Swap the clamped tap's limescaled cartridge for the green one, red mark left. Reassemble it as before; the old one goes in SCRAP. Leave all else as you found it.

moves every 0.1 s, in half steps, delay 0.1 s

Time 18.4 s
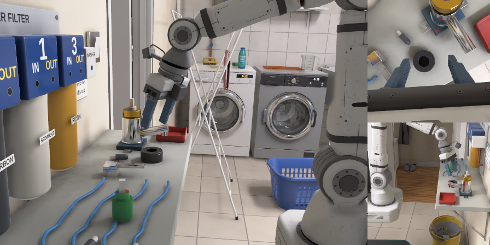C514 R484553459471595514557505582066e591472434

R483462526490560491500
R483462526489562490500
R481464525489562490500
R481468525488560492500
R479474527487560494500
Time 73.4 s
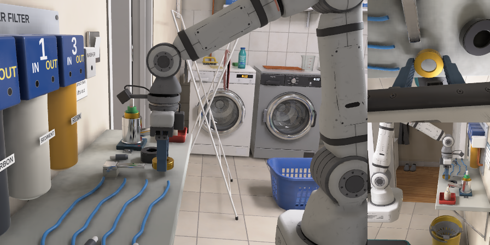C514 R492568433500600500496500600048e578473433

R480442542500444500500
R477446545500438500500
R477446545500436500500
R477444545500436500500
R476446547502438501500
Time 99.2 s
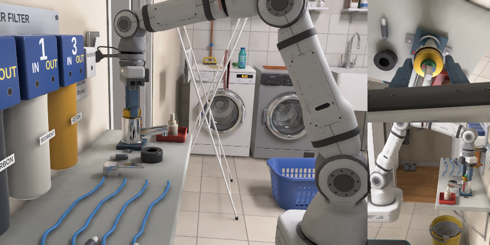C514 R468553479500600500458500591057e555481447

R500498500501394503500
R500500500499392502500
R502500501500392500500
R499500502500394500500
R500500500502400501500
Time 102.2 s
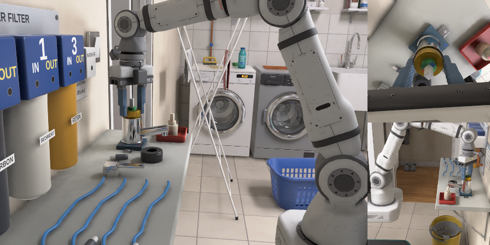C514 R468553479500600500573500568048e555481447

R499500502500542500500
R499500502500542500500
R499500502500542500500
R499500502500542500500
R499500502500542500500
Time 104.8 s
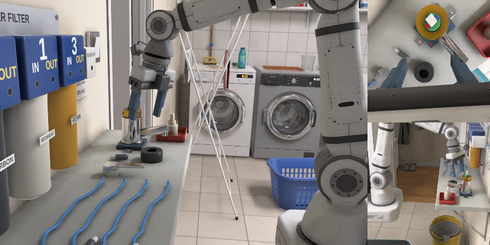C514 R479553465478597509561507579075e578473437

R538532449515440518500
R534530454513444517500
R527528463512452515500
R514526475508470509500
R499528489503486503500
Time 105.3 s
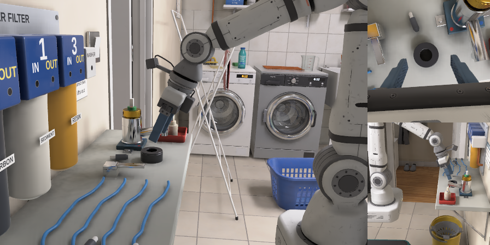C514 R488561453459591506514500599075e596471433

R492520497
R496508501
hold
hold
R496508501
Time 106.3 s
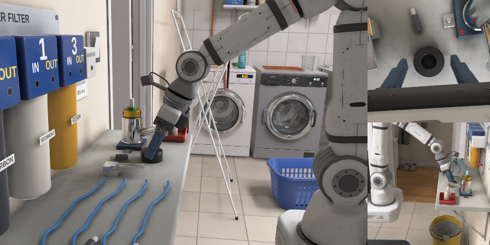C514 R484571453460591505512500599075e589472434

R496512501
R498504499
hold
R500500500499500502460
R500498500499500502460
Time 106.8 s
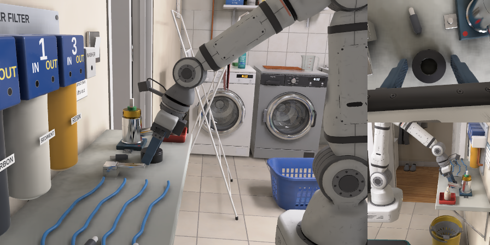C514 R482574453459591505512500599075e585472435

R500498500500500500460
R500500500500500500460
R500500500500500500460
R502500501500500500490
R500500500500500500490
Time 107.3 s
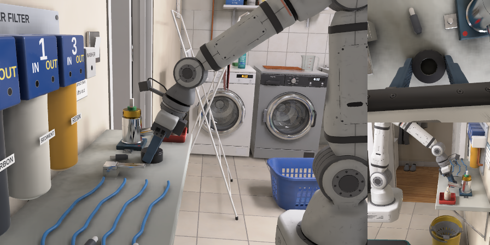C514 R483574453459591505512500599054e585472435

R500500500500500500490
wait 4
R500486500
R499466502
R495438509500498500500
R487418519
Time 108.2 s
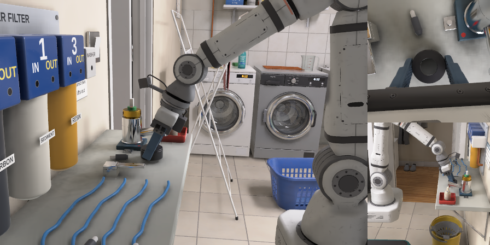C514 R482571453459591505512500599054e587472434

R481406532500498500500
R477400539500498500500
R474400542500496500500
R473402544
R468418553500496500500
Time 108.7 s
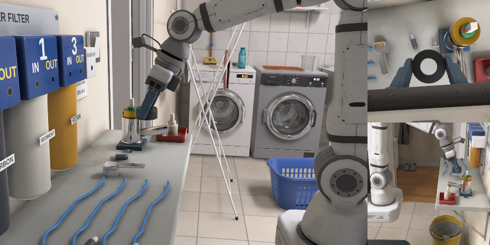C514 R477546461459591503509500600054e589472434

R461438561
R457478566500498500500
R462512559502498501500
R475542538
R489556515
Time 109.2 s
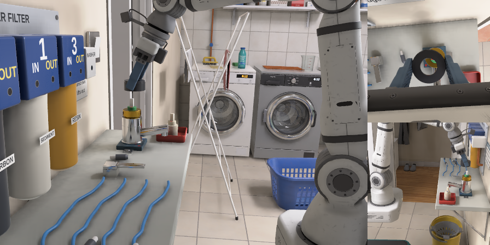C514 R468535477459591502507500600054e578473440

R499552504
R500540500
R500522500
hold
hold
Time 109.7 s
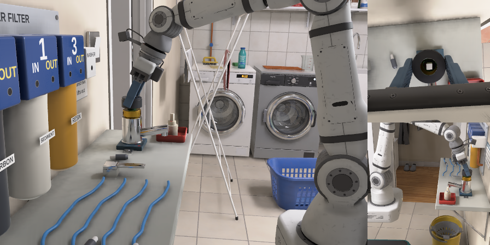C514 R466546479459591503506500600054e575474441

hold
hold
R500504500
R502508501
R502512501
R500510500
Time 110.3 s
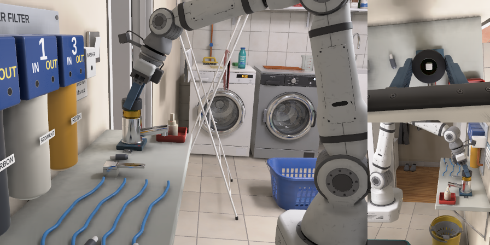C514 R466547479459591503506500600054e575474441

R500510500
R500508500
R500504500
hold
hold
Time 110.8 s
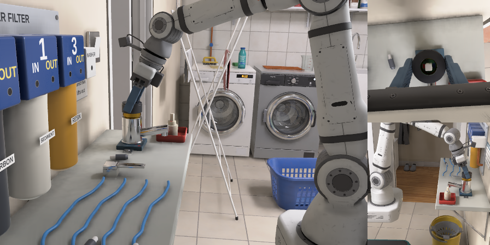C514 R466549479459591503507500600054e574474441

R500504500
R500510500
R500514500
R500516500
R500518500
R500520500
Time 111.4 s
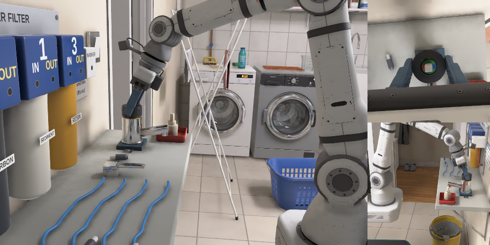C514 R466552479459591503507500600054e574474442

R500520500
R500524500
R500524500
hold
hold
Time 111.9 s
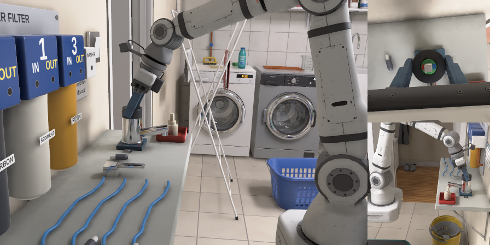C514 R466553479458591503507500600054e574474442

R500514500
R500506500
R500500500
R500498500
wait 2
R500496500499500497517
hold
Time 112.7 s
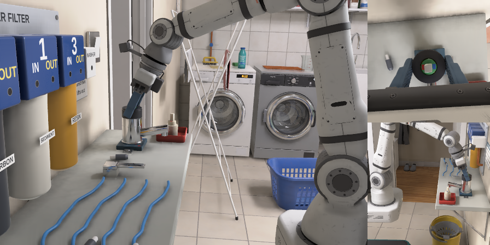C514 R466553479459591503506500600054e574474442

R500496500500500500500
hold
hold
hold
R504494499
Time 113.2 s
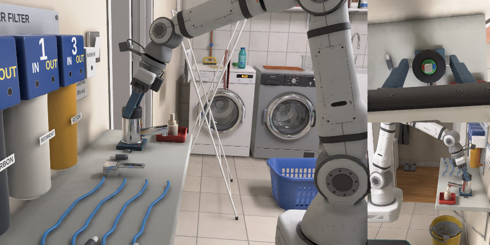C514 R466552479458591503506500600071e574474442

R509482499
R520462498
R528442499
R530438493500500500478
R525448483
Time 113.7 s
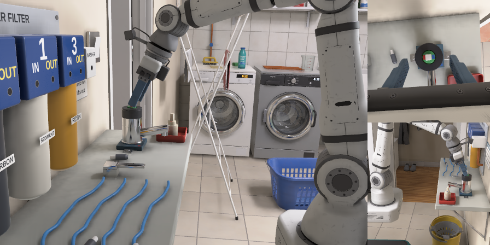C514 R471543479458591503507500600071e579473440

R516476463
R505508441500498500500
R494534422500496500500
R490546408
R490548404500496500500
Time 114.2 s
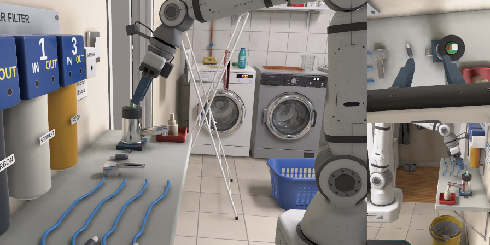C514 R472544462458591502505500600049e585472435

R490548402
R490550402
R490550402497496501500
R490548408
R490544421
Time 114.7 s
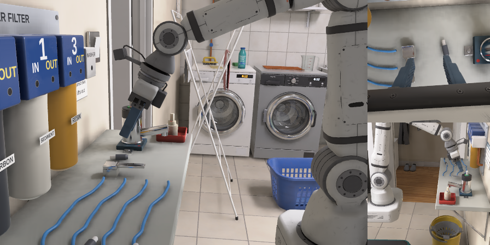C514 R470556438458591501502500600049e584472434

R490538442500498500500
R489532471
R492524491
R496510499
hold
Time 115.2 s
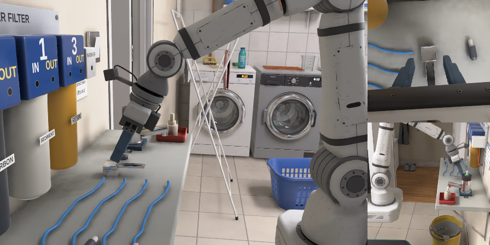C514 R467565428458591501501500600049e578473432

hold
hold
R496510501
R489520501
R483532501
R481536500
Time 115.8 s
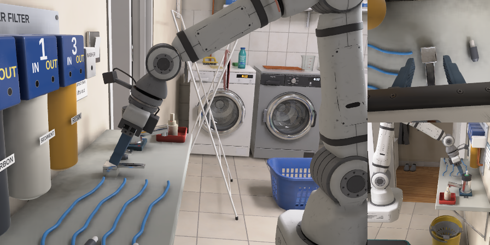C514 R466567428458591500501500600049e576473432

R485534501
R489526501
R494512500
hold
hold
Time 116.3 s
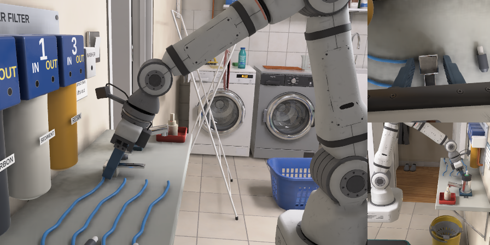C514 R463574428458591500501500600049e569475432

R502500501500500500460
R500500500500500500460
R500500500500500500460
R500500500500500500460
hold
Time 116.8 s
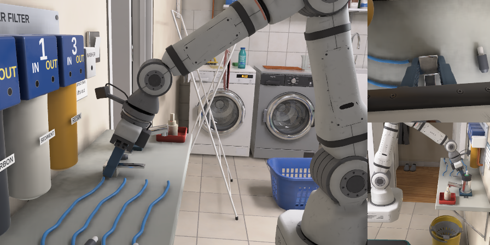C514 R463574428458591500501500600030e569475432

hold
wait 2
R500486500
R501468504
R503446522
R504432546503502497500
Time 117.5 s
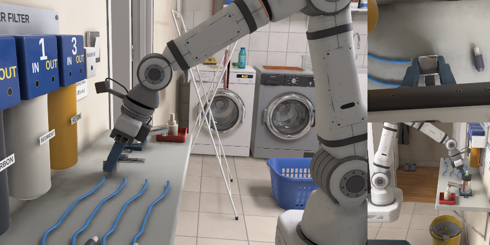C514 R463570429458591500501500600029e571474432

R505430569506502496500
R503436585506502494500
R505440594506504494500
R506440597506504494500
R507438595506504494500
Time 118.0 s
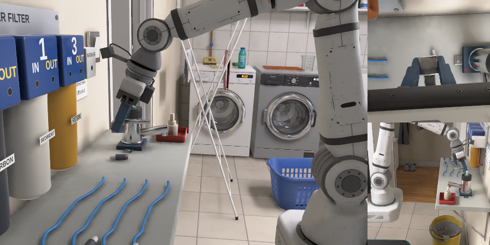C514 R464553449462592505503496600029e576473435

R505438594506504494500
R506442590506502494500
R505446586506502496500
R505462569506502496500
R503482549505502497500
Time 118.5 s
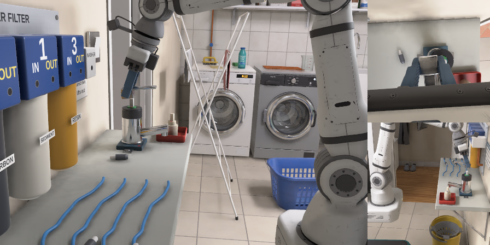C514 R466537473467594510505491599029e574474439

R502504526503502499500
R501520509
R499518502
hold
hold
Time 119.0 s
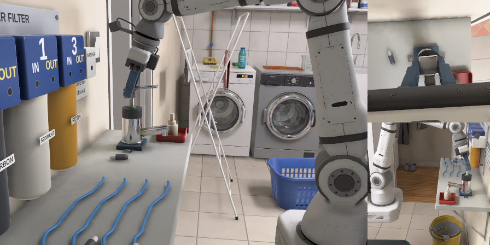C514 R466539478468594512506489599029e573474440

hold
R500506500
R501512498
R500510500
R502504501
R503502503
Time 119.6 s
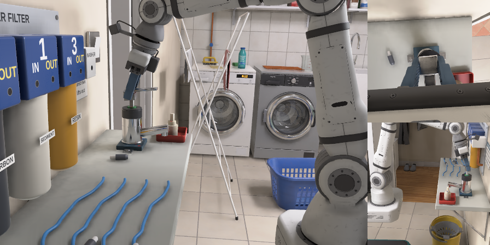C514 R466541478468594512506489599029e573474440

R506502506
R508504507
R508504507
R509500505497500501500
R508500507497500503500
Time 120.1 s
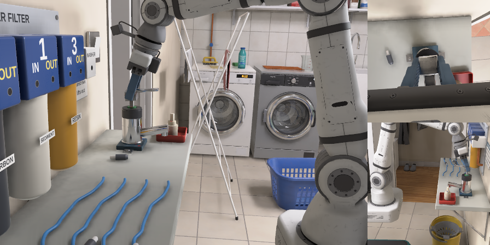C514 R467541479468594512506490599029e573474441

R508502507494500506500
R508502507494500506500
R507504504494500506500
R505504504494500506500
R502504501494500504500
